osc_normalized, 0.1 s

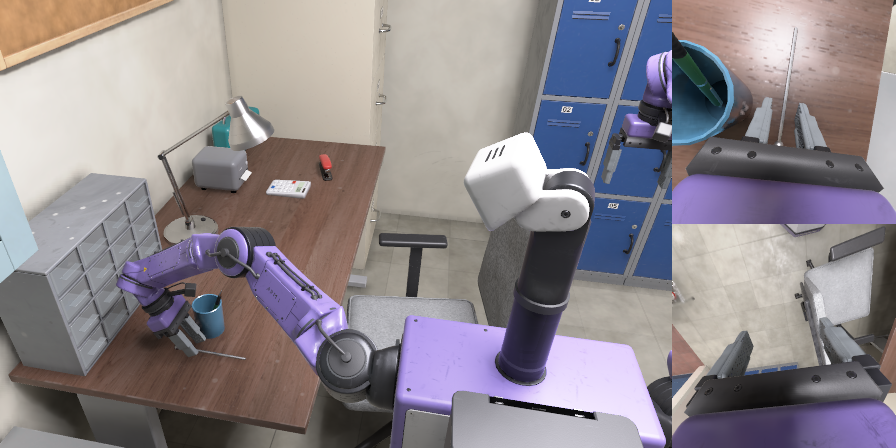R 518 -246 1183, 0 0 -100, 0 100 0, 94. L 301 655 755, 0 -50 -86, -100 1 0, 34. Camera -494 156 1670, 82 16 -55, 20 -98 0

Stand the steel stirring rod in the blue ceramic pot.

[0.000, 0.000, 0.000, 0.000, 0.000, 0.000, -1.00, 0.001, -0.001, -0.003, 0.000, 0.000, 0.000, 0.28]
